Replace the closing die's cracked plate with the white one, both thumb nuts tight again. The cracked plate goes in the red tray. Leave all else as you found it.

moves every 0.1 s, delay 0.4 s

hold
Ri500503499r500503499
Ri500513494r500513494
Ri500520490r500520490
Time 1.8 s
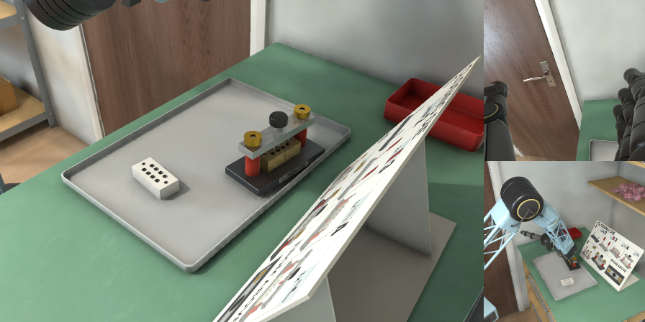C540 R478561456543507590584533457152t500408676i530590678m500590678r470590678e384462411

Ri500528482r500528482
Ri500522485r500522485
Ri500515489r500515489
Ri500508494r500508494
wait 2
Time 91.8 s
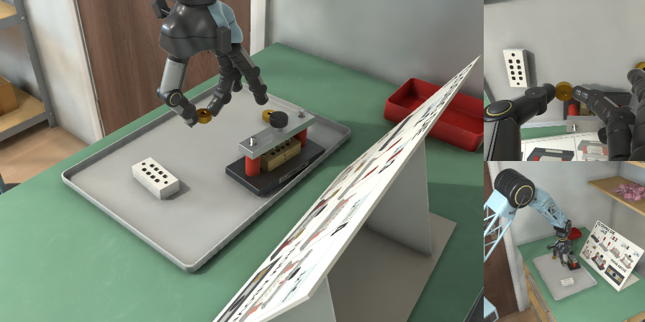C540 R483614416500600499575500566021t500476675i530594676m500520677r470598675e402462430

R499517501
R500508501
R500503500
hold
hold
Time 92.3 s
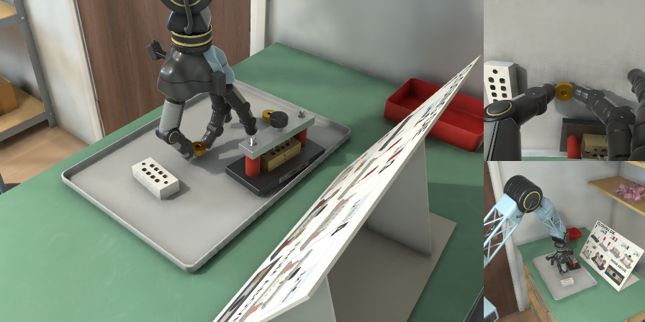C540 R481631418500600499572501569021t500476675i530594676m500520677r470598675e410470427

R500500500500499500500t500511497m500485495
Rt500504499m500495499
Rt500499500m500501500
R500499500
R500490500t500499500
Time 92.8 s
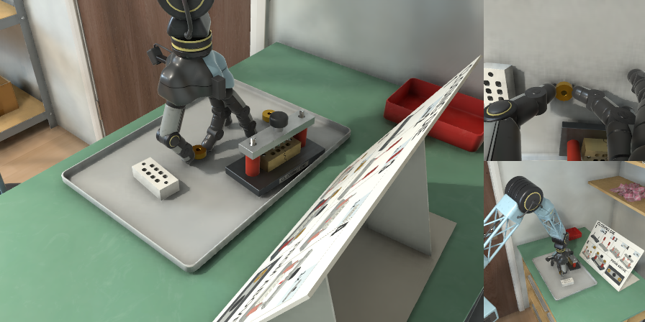C540 R481632418500600499572500570021t500476675i530594676m500520677r470598675e411471426

R501479500t500499500m500500499
R503468499500506499500t500497500m500502500
R506464499500515498500t500493500i500510495m500508500r500509495
R511465498500528496500t500490500i500517491m500511501r500515491
R516470498500539494500i500517491m500510500r500519487
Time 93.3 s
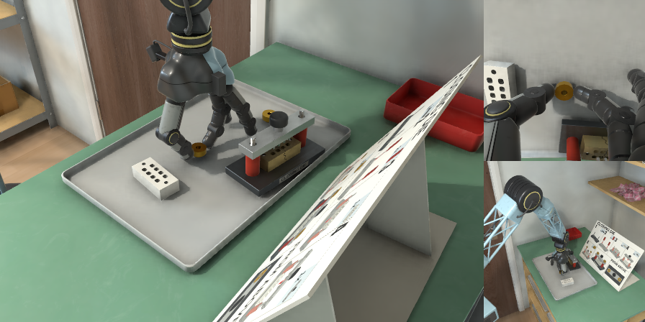C540 R481630418500600499571500570025t500474676i530594676m500523678r470598675e410471427

R518478497500544493500i500516490r500517488
R519484497501545492500i500514490r500512491
R519489497502545491500i500512491m500501500r500508494
R518491497503545491500
R518493497505545491500r500502498
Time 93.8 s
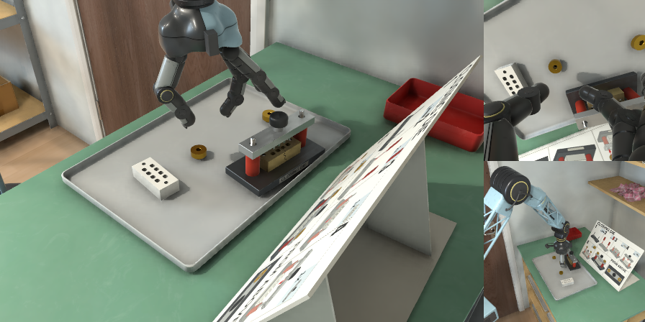C540 R486612417507600498595494529044t500465676i530610668m500533678r470614666e404461435

R519495497506544490500i500502498
R518496496506544489500i500501499
R518497497507544489500
R518497498509543489500
R518497497510543489500
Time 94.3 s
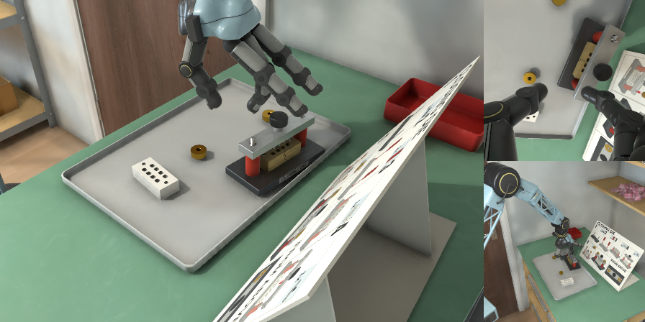C540 R497607415519598493582480446047t500464676i530624658m500534678r470624658e406458448

R518496497511542488500
R518496498511540488500
R514497497510533490500
R511498498507524492500
R505499499504513496500
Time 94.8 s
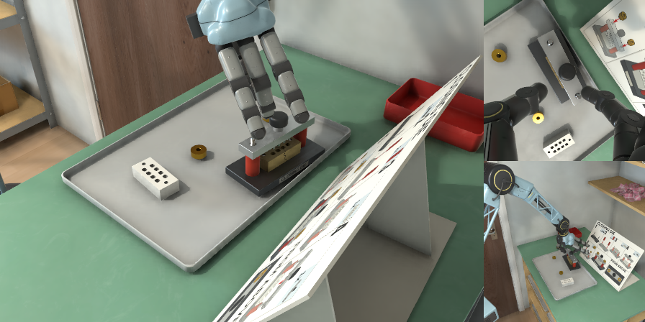C540 R507605413531594489511485402047t500464676i530625657m500534678r470625657e412459458

hold
hold
hold
R500505500t500502500m500499500
R500512500t500505500m500496500
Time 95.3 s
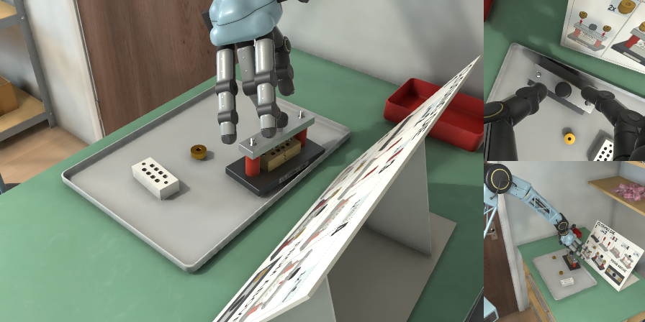C540 R513604412538592486464500407047t500464676i530625657m500534678r470625657e415461463

R500517499
R500517500500501499500t500505500m500496500
R500514501t500505500m500496500
R500509500t500505500m500496500
R500504499t500505500m500496500
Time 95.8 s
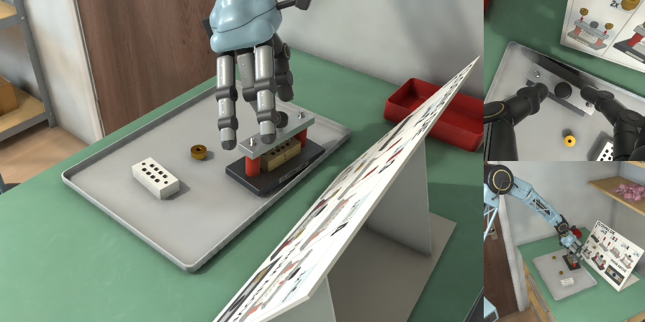C540 R513607412538592486465500406043t500466676i530625657m500532678r470625657e416462462

R499501500500499500500t500505500m500496500
Rt500501500m500496500
Rt500499500m500496500
R500500500m500496500
R500500500499500500500m500496500
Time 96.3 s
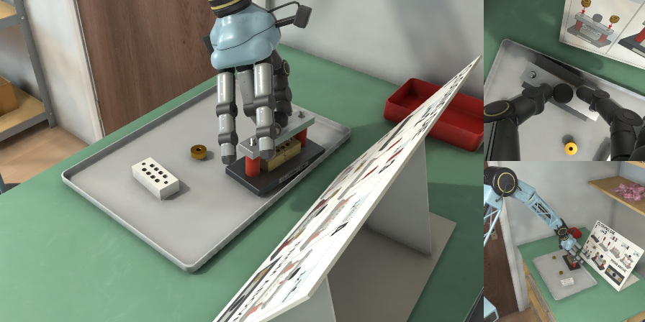C540 R513613411538591485464500407031t500473676i530625657m500527678r470625657e418464459

Rm500496500
Rm500499500
R500498500t500507498i500498502m500491497r500497502
R500496500t500515495i500494505m500480492r500493506
R500489500t500520493i500493506m500473488r500493506
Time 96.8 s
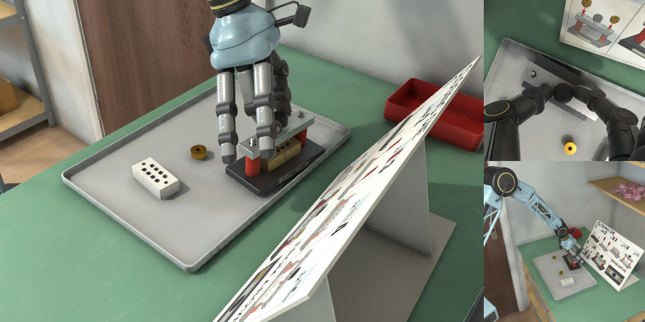C540 R513612412538591485465499406026t500472676i530625657m500522678r470625657e418464459

R500481500i500492506r500492506
R500475500t500519493i500492506m500473488r500492506e488488505
R500476500i500492506r500492506e489489504
R500485499i500492505r500492505e494494504
R500494500i500492505r500492505
